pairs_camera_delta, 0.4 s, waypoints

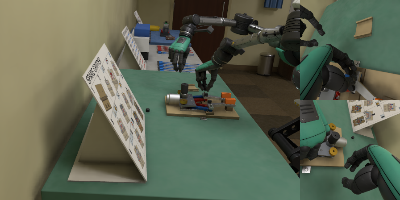R 134 -141 1324, -6 93 36, -50 29 -82, 20, tips 15 29 124, 23 64 125, 6 65 125, -10 40 66, -22 39 60. L 239 -52 1279, -5 94 35, 63 30 -71, 5, tips 14 -36 123, 24 -56 125, 6 -57 125, -10 -43 56, -22 -42 51. Base. Camera 446, 5 -94 -35

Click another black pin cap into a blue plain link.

R: position x=+0 y=+0 z=+0 grip=+1 thumb thumb_x=+0 thumb_y=+0 thumb_z=+0 index index_x=+0 index_y=+0 index_z=+0 middle middle_x=+0 middle_y=+0 middle_z=+0 ring ring_x=+0 ring_y=+0 ring_z=+0 little little_x=+0 little_y=+0 little_z=+0 | L: position x=+1 y=-3 z=-2 grip=-5 thumb thumb_x=+1 thumb_y=-11 thumb_z=-3 index index_x=-1 index_y=+6 index_z=-1 middle middle_x=+0 middle_y=+5 middle_z=-2 ring ring_x=+0 ring_y=+0 ring_z=+0 little little_x=+1 little_y=+1 little_z=+1 | base forward=+0 left=+0 turn_left=+0.0
